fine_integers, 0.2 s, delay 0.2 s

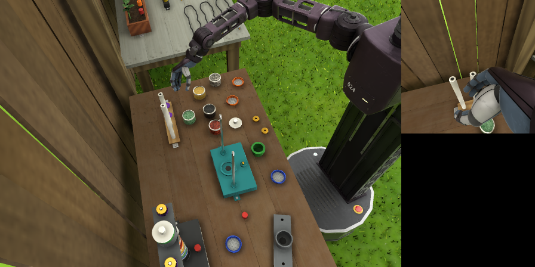R 590 -370 279, 31 62 -72, 75 -63 -22, 35, tips 13 15 104, 18 63 105, 3 63 105, -10 64 102, -23 66 92. Base. Camera 741 380 1099, -14 -54 -83, -91 40 -10
58991,-37031,27855,-23381,-9692,-7701,3542,1282,1531,10432,1764,6325,10546,342,6342,10515,-1045,6402,10234,-2328,6567,9177,0,0,0

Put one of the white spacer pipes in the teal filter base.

59741,-38345,24625,-23580,-7309,-10966,3550,1291,1499,10436,1761,6342,10548,340,6332,10519,-1047,6385,10231,-2292,6538,9145,-7,5,0
